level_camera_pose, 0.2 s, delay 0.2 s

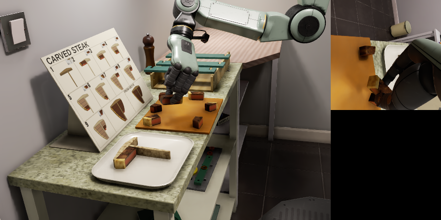R -5 353 926, -47 88 -5, 30 11 -95, 6, tips 20 38 148, 21 73 150, 8 53 81, -13 49 72. Camera 437, -3 39 92, 100 7 0
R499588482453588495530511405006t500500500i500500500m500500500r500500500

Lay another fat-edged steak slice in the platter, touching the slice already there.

R497586474441581503502505400000t501507498i501494499m500500496r500502495
